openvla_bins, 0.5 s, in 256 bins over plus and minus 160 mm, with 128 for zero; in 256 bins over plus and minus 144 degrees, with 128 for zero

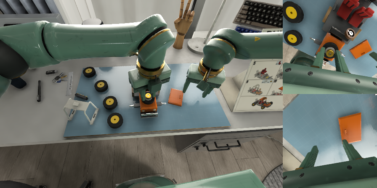R 219 -9 499, 0 56 83, -95 -25 17, 69. L 23 4 425, 0 56 83, 93 -31 21, 28. Base. Head -9 56. Camera 456, 0 -56 -83

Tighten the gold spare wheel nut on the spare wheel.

128 128 128 128 128 128 159 128 128 128 128 97 81 65 128 128 128 128 128
